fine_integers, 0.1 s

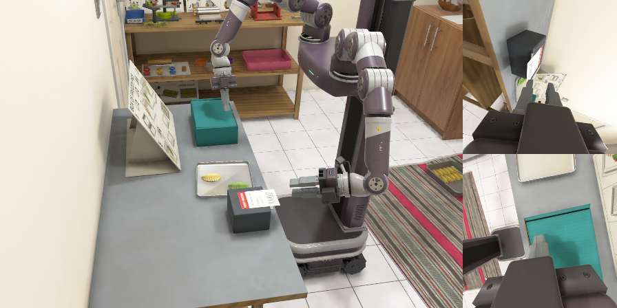R 475 65 128, -4 41 -91, 100 -2 -6, 0. L 353 577 122, 90 -35 -25, 26 -2 97, 29. Base. Camera 706 1503 888, -14 -82 -56, -99 17 1
47493,6453,12784,-19989,-19346,-3693,0,35271,57710,12200,15218,11325,7811,2863,0,0,0

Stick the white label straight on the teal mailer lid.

47498,6461,12779,-19987,-19346,-3691,0,35898,57445,10011,15094,11380,7870,2863,1,-2,1
